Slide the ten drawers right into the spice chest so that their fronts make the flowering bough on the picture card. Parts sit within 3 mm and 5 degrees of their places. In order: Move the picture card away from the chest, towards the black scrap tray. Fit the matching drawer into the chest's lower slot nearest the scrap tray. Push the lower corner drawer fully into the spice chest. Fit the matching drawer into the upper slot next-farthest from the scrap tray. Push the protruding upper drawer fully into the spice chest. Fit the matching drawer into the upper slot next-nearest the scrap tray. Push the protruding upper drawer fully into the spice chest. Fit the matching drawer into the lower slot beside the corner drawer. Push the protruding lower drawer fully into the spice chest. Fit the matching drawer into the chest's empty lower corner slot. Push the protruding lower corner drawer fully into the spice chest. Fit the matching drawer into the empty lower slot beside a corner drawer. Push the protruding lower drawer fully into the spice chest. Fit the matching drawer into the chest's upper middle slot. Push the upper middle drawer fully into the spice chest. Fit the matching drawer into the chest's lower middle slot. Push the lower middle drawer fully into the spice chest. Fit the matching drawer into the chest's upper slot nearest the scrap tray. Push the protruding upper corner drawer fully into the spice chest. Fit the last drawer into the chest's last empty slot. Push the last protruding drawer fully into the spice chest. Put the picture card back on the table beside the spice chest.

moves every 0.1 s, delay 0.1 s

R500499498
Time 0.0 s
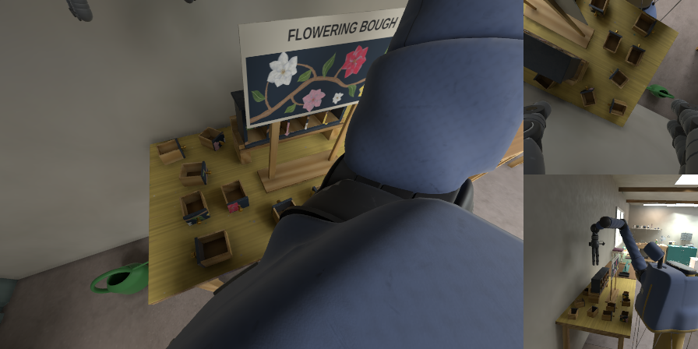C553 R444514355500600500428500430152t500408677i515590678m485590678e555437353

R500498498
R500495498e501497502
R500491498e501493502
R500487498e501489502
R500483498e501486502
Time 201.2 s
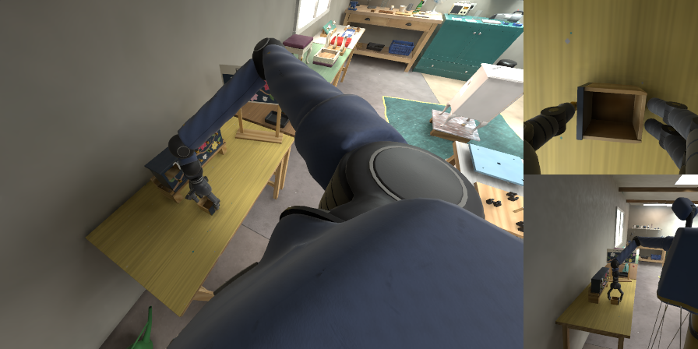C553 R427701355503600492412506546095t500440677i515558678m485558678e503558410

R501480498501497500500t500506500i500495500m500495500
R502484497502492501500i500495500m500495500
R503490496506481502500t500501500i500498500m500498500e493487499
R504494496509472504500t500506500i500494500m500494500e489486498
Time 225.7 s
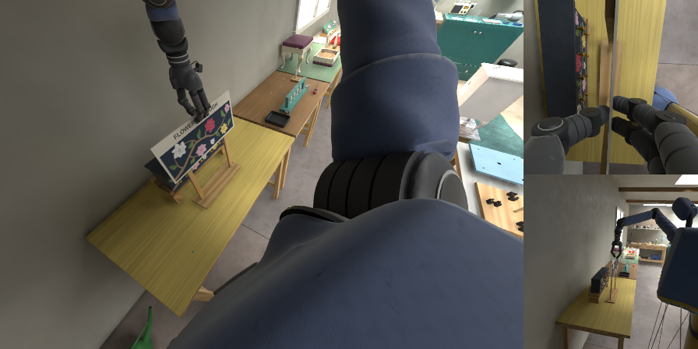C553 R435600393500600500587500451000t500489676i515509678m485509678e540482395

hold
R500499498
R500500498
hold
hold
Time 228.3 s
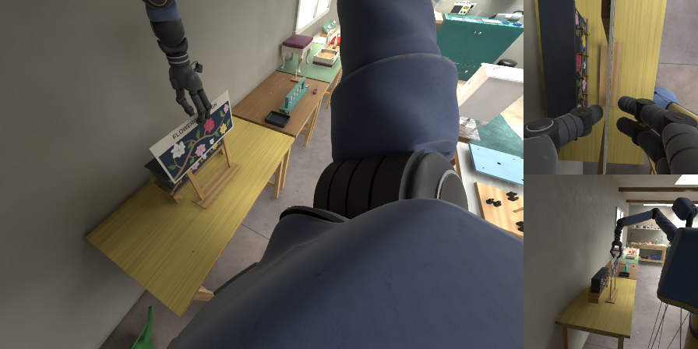C553 R435600393500600500587500451019t500478677i515520678m485520678e540482395

R500472497m500504500
R500463497t500496500i500505500m500505500
R500457498t500493500i500507500m500508500e504481488
R500458498t500495500i500504500m500505500
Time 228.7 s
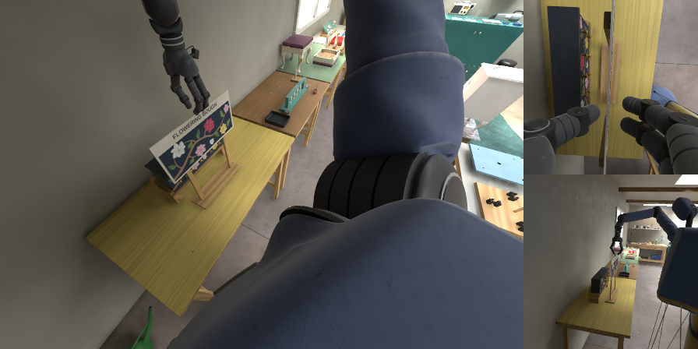C553 R435588393499600500587501451029t500474677i515525678m485525678e542478393

R499466498t500491500i500508500m500508500
R500477498t500494500
R500489499
R500496499
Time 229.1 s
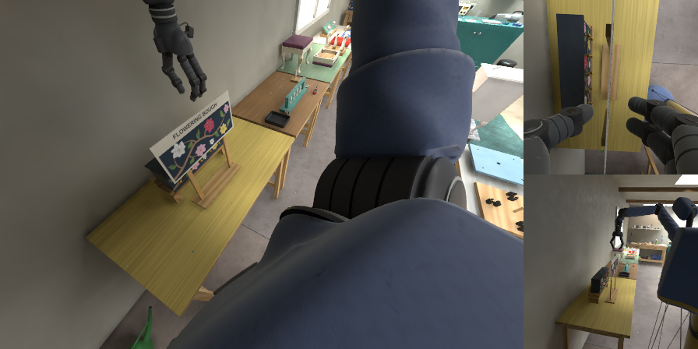C553 R435575394499600500587501451046t500465677i515533678m485533678e544471389

hold
hold
hold
hold
hold
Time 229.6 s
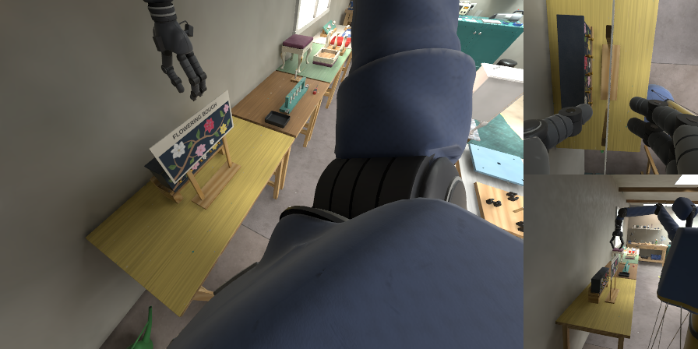C553 R435575393500600500587500451047t500464677i515534678m485534678e544471388

hold
hold
hold
hold
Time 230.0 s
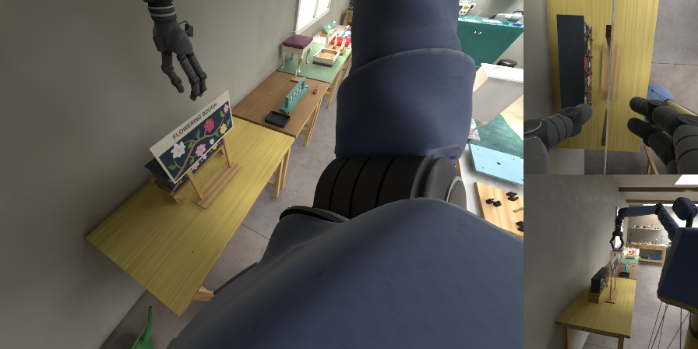C553 R435575394500600500587500451047t500464677i515534678m485534678e544471388

hold
hold
hold
hold
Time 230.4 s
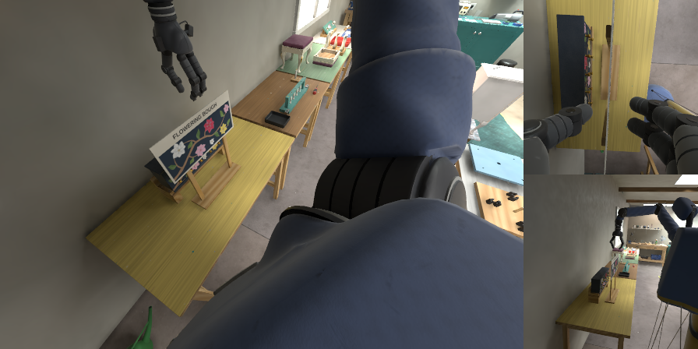C553 R435575393500600500587500451047t500464677i515534678m485534678e544471388

done
